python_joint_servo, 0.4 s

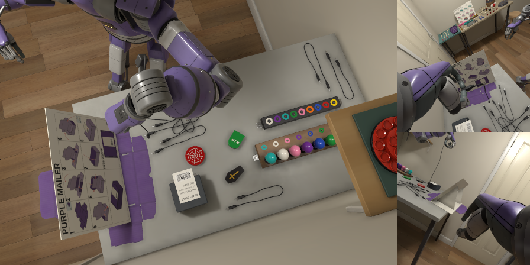R joints -17 20 53 122 108 -85 -63, 237 -317 140, 27 45 -85, 65 57 51, 12, tips 15 28 124, 15 66 126, 6 44 75, -10 40 66. L joints 101 65 -30 106 110 -111 2, 373 280 451, -18 4 -98, -64 75 15, 0, tips 18 -35 106, 20 -55 108, 6 -46 63, -10 -43 56. Torso joints 468. Base. Camera 515 513 1181, -22 -7 -97, -35 94 1
right.servo_j([-0.293, 0.343, 0.930, 2.121, 1.888, -1.484, -1.105])
right.gripper.move(0.012)
right.move_thumb(0.015, 0.028, 0.124)
right.move_index(0.015, 0.066, 0.126)
right.move_middle(0.006, 0.044, 0.075)
right.move_ring(-0.010, 0.040, 0.066)
left.servo_j([1.760, 1.131, -0.524, 1.849, 1.923, -1.941, 0.032])
left.gripper.move(0.000)
left.move_thumb(0.018, -0.035, 0.106)
left.move_index(0.020, -0.055, 0.108)
left.move_middle(0.006, -0.046, 0.063)
left.move_ring(-0.010, -0.043, 0.056)
torso.move(0.468)
base.move(0.000, 0.000, 0.000)

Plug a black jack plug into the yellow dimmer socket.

right.servo_j([-0.294, 0.342, 0.930, 2.120, 1.887, -1.483, -1.106])
right.move_index(0.015, 0.066, 0.125)
left.servo_j([1.760, 1.130, -0.524, 1.849, 1.924, -1.941, 0.033])
left.move_thumb(0.019, -0.044, 0.102)
left.move_index(0.021, -0.047, 0.103)
base.move(-0.031, 0.057, 0.125)
